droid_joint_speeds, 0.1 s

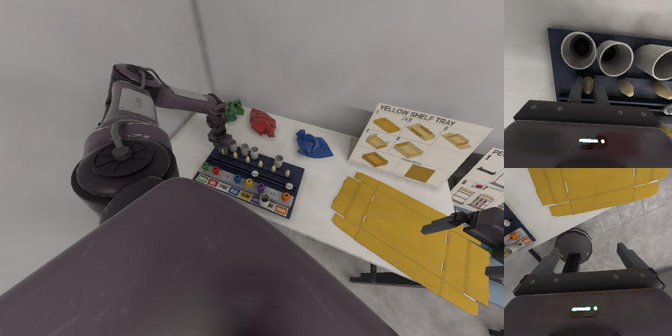R joints -45 134 48 113 -72 24 149, 452 -238 1140, 0 0 -100, 0 -100 0, 110. L joints 76 72 -117 71 -50 8 114, 402 546 845, 0 0 -100, 35 -94 0, 19. Torso joints 844. Base. Head 44 57. Camera 106 50 1541, 39 38 -84, 69 -72 0

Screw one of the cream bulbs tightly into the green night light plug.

[0.00, 0.00, 0.00, 0.00, 0.00, 0.00, 0.00, 0.00, 0.06, 0.05, 0.03, 0.05, -0.09, -0.02, 0.02, 1.00, 0.001, 0.000, 0.000, 0.00, 0.00, 0.00]
